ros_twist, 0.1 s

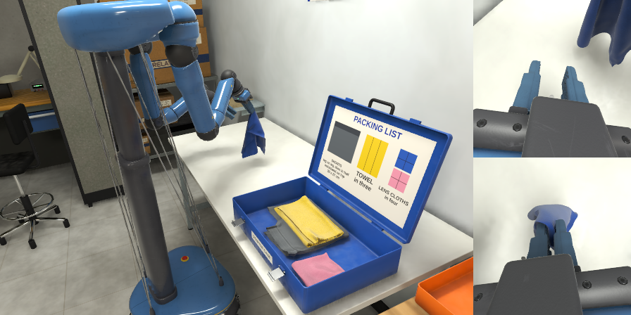R 527 -6 333, 53 -3 -85, 7 -99 8, 11. L 524 165 269, 61 -39 -69, -76 -54 -36, 30. Base. Camera -447 -1327 850, 49 76 -43, 82 -57 -7

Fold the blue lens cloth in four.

right_twist: {linear: {x: 0.005, y: 0.022, z: 0.006}, angular: {x: 0.15, y: -0.08, z: -0.24}}
right_gripper: {position: 0.006}
left_twist: {linear: {x: -0.086, y: -0.017, z: -0.027}, angular: {x: -0.43, y: 0.08, z: 0.43}}
left_gripper: {position: 0.030}
cmd_vel: {linear: {x: 0.000, y: 0.000}, angular: {z: 0.00}}
